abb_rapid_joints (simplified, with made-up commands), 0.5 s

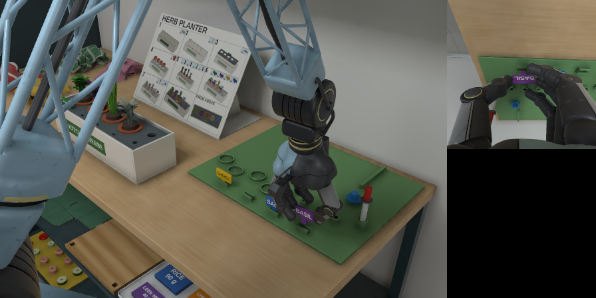R joints 47 25 17 122 -13 22 -83, 571 -307 71, 21 -8 -98, 46 89 3, 44, tips 0 -29 175, 30 19 175, 0 39 179, -30 19 176. Torso joints 504. Base. Camera -190 -374 662, 81 27 -51, 31 -95 0
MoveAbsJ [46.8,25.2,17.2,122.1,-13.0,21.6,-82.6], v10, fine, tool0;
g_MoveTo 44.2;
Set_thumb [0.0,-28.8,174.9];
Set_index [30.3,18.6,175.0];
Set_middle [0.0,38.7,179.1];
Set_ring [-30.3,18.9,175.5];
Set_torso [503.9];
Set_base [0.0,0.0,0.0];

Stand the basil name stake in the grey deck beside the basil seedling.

MoveAbsJ [39.2,17.3,18.2,124.4,-12.4,25.1,-74.2], v300, fine, tool0;
g_MoveTo 29.3;
Set_thumb [0.0,-15.7,170.4];
Set_index [30.3,18.3,174.8];
Set_middle [0.0,16.8,174.1];
Set_ring [-30.3,18.7,175.8];
